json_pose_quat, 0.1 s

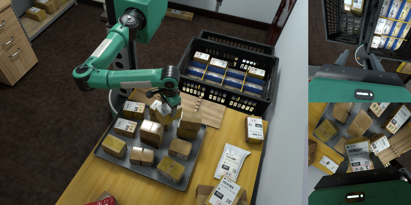R 429 -576 1006, 0 1 -100, -81 59 1, 67. L 450 272 1047, 0 0 -100, -1 -100 0, 68. Base. Camera 628 -1222 1916, -24 57 -79, 92 38 0
{"right": {"position": [0.429, -0.576, 1.006], "rotation": [0.005, -0.453, 0.891, 0.006], "gripper": 0.067}, "left": {"position": [0.450, 0.272, 1.047], "rotation": [0.000, -1.000, 0.003, 0.001], "gripper": 0.068}, "base": [0.000, 0.000, 0.000]}

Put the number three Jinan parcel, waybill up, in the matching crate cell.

{"right": {"position": [0.451, -0.520, 1.002], "rotation": [0.009, -0.522, 0.853, 0.011], "gripper": 0.064}}
